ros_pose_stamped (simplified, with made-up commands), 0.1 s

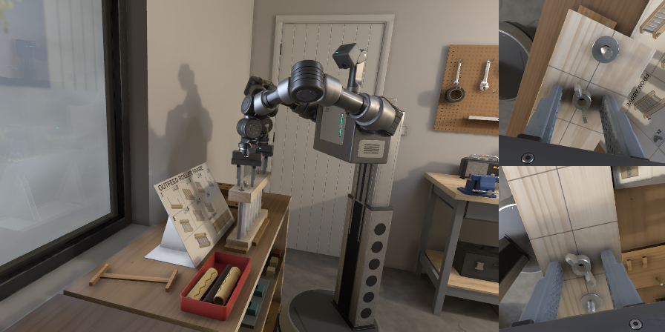R 452 -33 243, 0 0 -100, 89 -46 0, 40. L 556 167 242, 0 1 -100, 95 -30 0, 40. Camera 795 1215 545, -23 -95 -21, -97 22 6
right_pose: {position: {x: 0.4519, y: -0.0329, z: 0.2428}, orientation: {x: 0.853, y: 0.521, z: 0.001, w: 0.001}}
right_gripper: {position: 0.0404}
left_pose: {position: {x: 0.5563, y: 0.1674, z: 0.2424}, orientation: {x: -0.806, y: -0.592, z: -0.003, w: 0.002}}
left_gripper: {position: 0.0401}

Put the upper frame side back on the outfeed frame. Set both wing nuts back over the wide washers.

right_pose: {position: {x: 0.4516, y: -0.0330, z: 0.2437}, orientation: {x: 0.853, y: 0.521, z: 0.001, w: 0.001}}
right_gripper: {position: 0.0004}
left_pose: {position: {x: 0.5556, y: 0.1672, z: 0.2420}, orientation: {x: -0.806, y: -0.592, z: -0.003, w: 0.002}}
left_gripper: {position: 0.0001}
